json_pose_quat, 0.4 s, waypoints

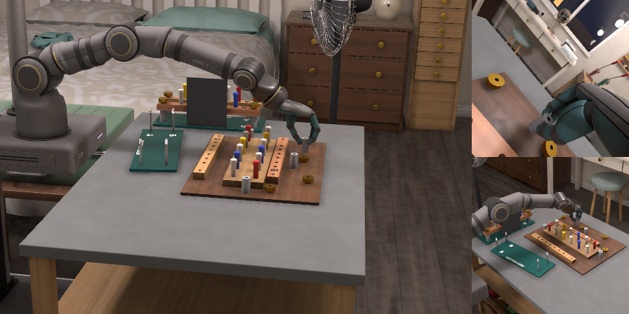R 746 -38 50, 19 2 -98, 98 11 19, 11, tips 13 27 104, 17 52 105, 3 50 105. Base. Camera 834 -1861 662, -13 93 -34, 99 15 2
{"arm": {"position": [0.746, -0.038, 0.050], "rotation": [0.065, 0.664, 0.742, 0.072], "gripper": 0.011, "thumb": [0.013, 0.027, 0.104], "index": [0.017, 0.052, 0.105], "middle": [0.003, 0.050, 0.105]}, "base": [0.000, 0.000, 0.000]}

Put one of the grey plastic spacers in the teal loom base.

{"arm": {"position": [0.697, -0.023, 0.108], "rotation": [0.050, 0.565, 0.820, 0.076], "gripper": 0.000, "thumb": [0.013, 0.035, 0.102], "index": [0.017, 0.047, 0.103], "middle": [0.003, 0.047, 0.104]}}
